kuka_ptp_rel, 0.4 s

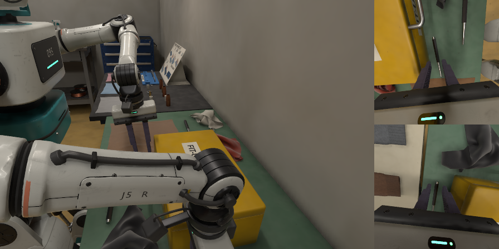R joints 105 69 -122 81 104 -72 6, 464 -474 62, 0 9 -100, -2 100 9, 34. L joints 103 -2 -109 96 -84 71 6, 379 -72 91, 10 0 -100, -100 1 -10, 33. Torso joints 360. Base. Camera 373 -701 511, 22 86 -46, 97 -23 3

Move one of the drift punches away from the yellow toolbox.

L: PTP_REL {A1 -2.57, A2 -0.60, A3 -2.47, A4 -0.79, A5 -2.70, A6 -2.30, A7 2.24}
